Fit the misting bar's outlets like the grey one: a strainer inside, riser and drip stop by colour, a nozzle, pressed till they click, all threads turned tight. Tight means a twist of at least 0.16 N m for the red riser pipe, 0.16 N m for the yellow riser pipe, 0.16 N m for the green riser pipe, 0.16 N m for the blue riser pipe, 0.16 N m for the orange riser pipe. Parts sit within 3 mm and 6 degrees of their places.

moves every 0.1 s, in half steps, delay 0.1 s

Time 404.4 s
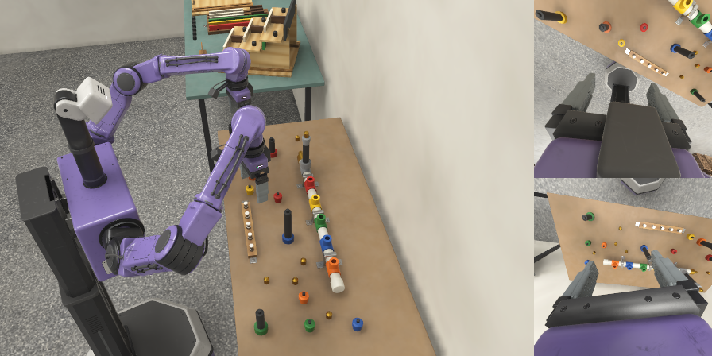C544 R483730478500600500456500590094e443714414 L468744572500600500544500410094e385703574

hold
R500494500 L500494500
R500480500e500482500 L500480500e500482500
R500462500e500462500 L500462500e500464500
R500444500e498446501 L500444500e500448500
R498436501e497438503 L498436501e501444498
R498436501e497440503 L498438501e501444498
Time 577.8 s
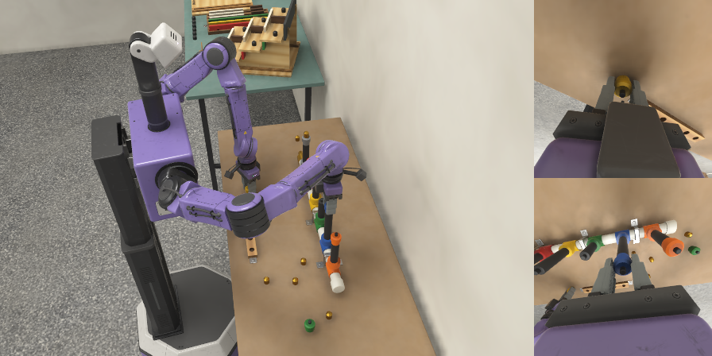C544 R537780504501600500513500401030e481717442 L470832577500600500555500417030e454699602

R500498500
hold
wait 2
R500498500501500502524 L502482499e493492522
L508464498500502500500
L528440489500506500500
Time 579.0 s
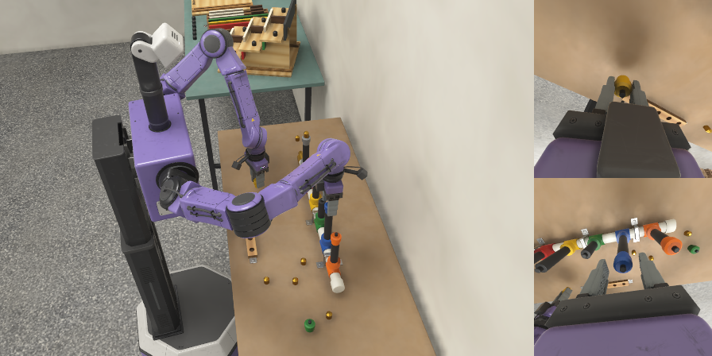C544 R537778504500600500513500401054e481717442 L480817573500600500549500413030e450696614

R490426461 L604402456498522501500
R481454426 L604402456498524501500
R473498396 L604402454500524500500
R470534380 L601402453500524500500
R469556374 L601402453500524500500
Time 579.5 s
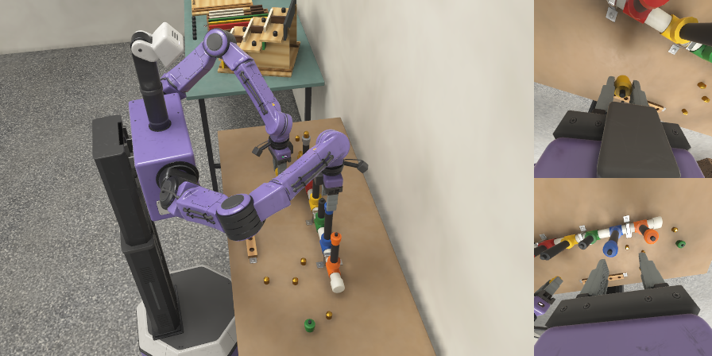C544 R535766495500600500513500401054e475715436 L501797564499600500535500406030e453699617

R467564376 L602402455499524498500e529532453
R468566378 L601404459499522498500e531538444
R466568379 L597410460499520498500e533544436
R466568379 L586430465499516498500
R466570377e431634464 L569456470499512498500
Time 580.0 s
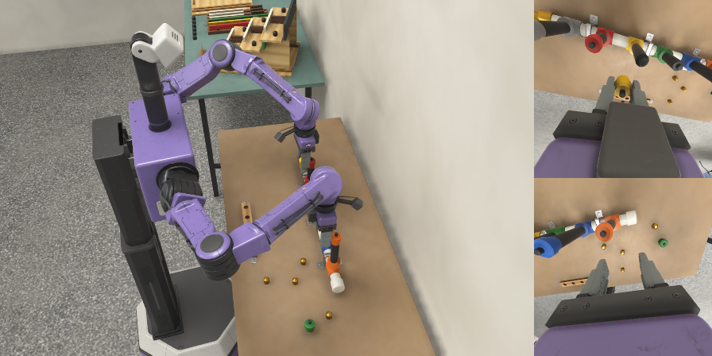C544 R529777469500600501513501401054e461733421 L522777555499600500519500402030e458705607

R467570376e428626478 L544488480
R467570376 L523510492
R466574379 L508518500
R469582388 L501516502
R475600412 L500510500
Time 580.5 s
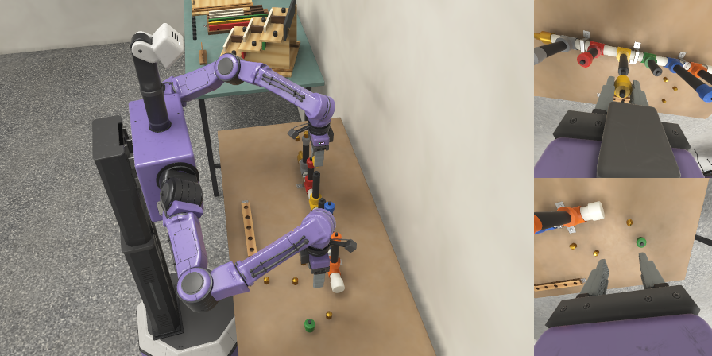C544 R523791445500600501514501401054e447757416 L531774551500600500514500401030e462712599

R484614438 L500506500
R491614467
R495600487
R497574497
R498550501e494524508
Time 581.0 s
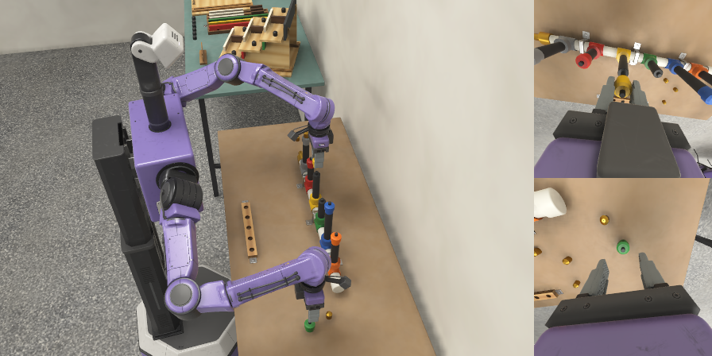C544 R520812433499600500514501401054e438768417 L531775551500600500514500401030e462712599

R500528500e495516505
Re499512504
R500504500
hold
hold
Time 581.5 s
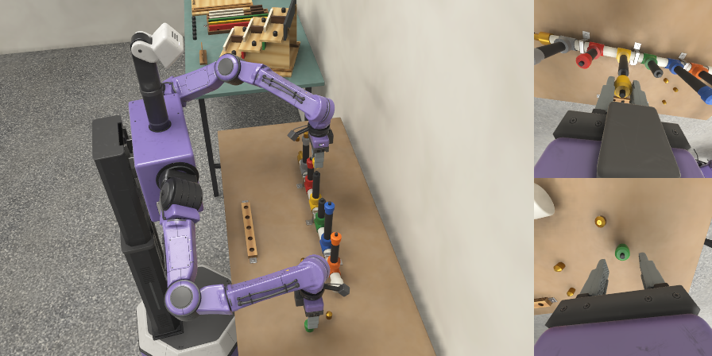C544 R520818433500600500513500401054e437771418 L531775551500600500514500401030e462712599

hold
R499516502 L498512499
R497534503 L497524497
R497556503 L498532499
R498566501 L499534498
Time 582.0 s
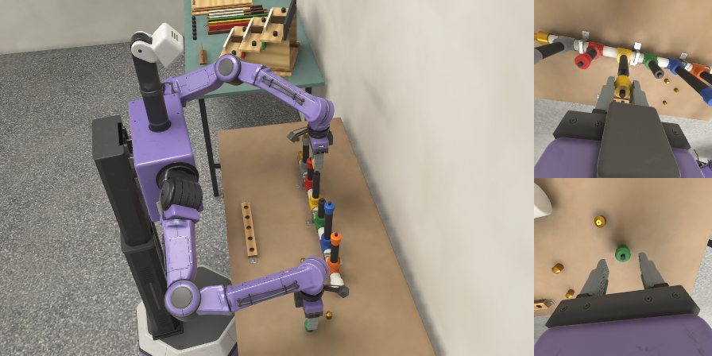C544 R519822433500600500514500401054e437772418 L531777551500600500514500401030e462712599

R500560500 L500530500
R500546500 L500526500
R498528501 L500522500
R498514501500500500460 L500520500
R500504500500500500460 L500520500
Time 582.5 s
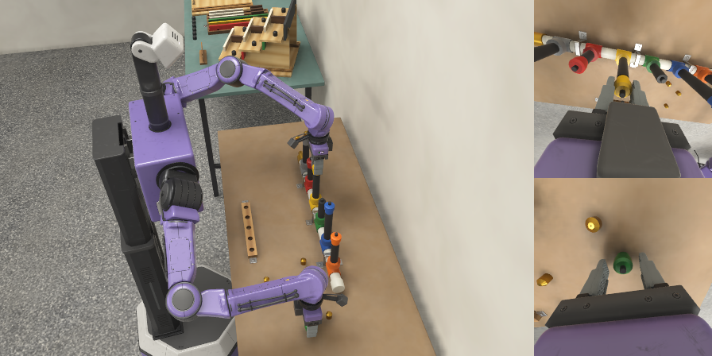C544 R519832433500600500513500401053e436775420 L531783551500600500514500401030e463714599

R500500500500500500460 L500522500
L500526500
L500532500
hold
L500530500
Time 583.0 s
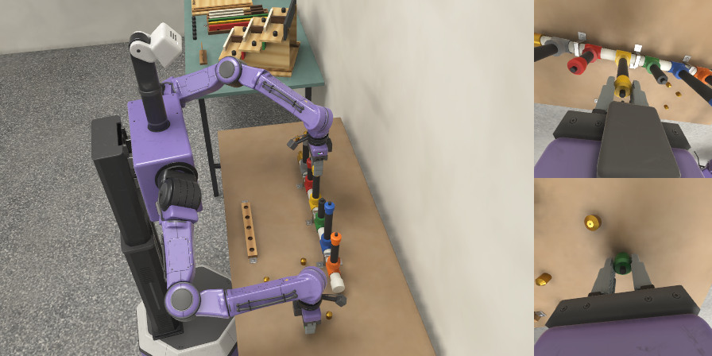C544 R519832433500600500513500401030e436776420 L531784551501600499514499401030e463715599

L498522501
L498514501
L498504501
R502500501 L498498501
hold
L498496501
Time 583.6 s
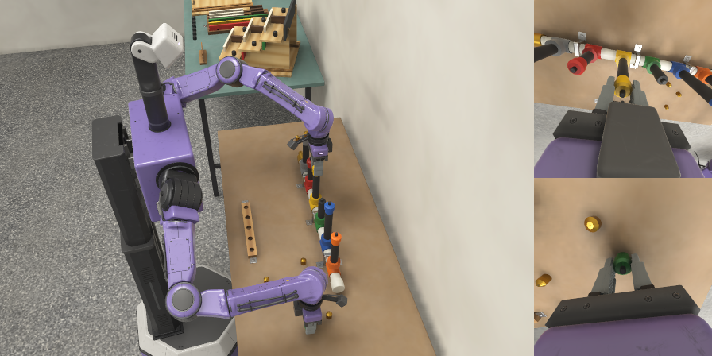C544 R519832433500600500513500401030e436776420 L531784551501600500514500401030e463714599

hold
hold
R500480500 L498496501501502502524
R500458500
R500426500
R499402502 L500498500
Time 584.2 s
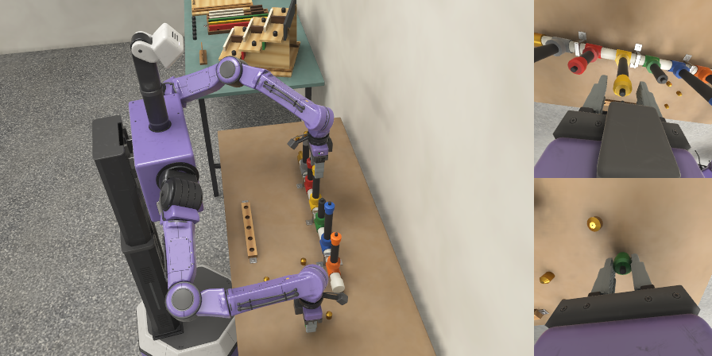C544 R519828433500600500513500401030e436775419 L531783550500600500514500401054e463714599

R502380506 L501484502e501500504
R502366514 L501464502
R505362534 L499438513
R507366556 L495422528
R512384584 L492432564
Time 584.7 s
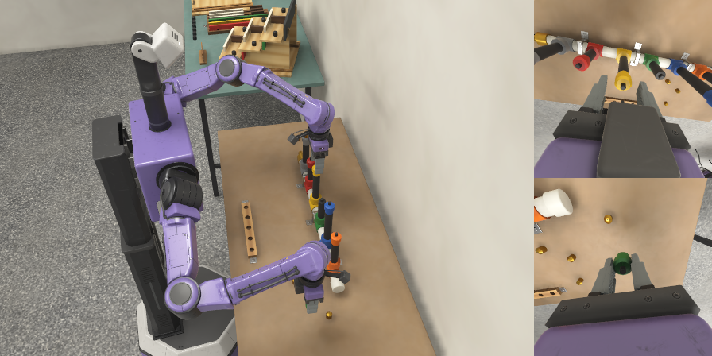C544 R520804436500600500513500401030e439766416 L531777551500600500513500401054e463713599

R515402606 L487456599e475460579
R519418621 L484482626e473466602
R520428631500500500500 L483498639e471474609
R521434635 L481508641e466482606
R521438635 L481510641e465488602
